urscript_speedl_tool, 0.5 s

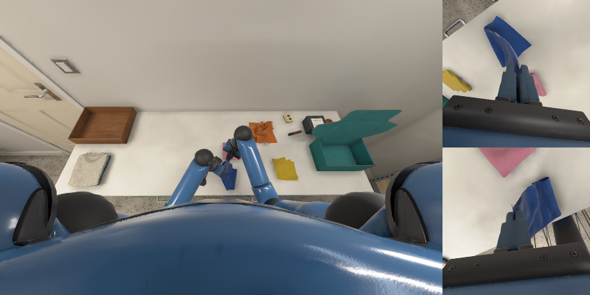R 42 741 318, -22 97 -5, 86 17 -49, 2. L -11 749 244, 25 96 9, -78 15 61, 9. Base. Head 0 63. Camera 902, 0 89 46, 100 0 0

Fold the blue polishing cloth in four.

speedl(in_tool([-0.008, -0.039, -0.032, 0.20, 0.05, 0.37]), a=5) # right
rq_move(255) # right
speedl(in_tool([-0.004, 0.048, -0.067, -0.50, 0.05, 0.32]), a=5) # left
rq_move(233) # left
set_base([0.000, 0.000, 0.000])
set_head([0.00, 0.00])
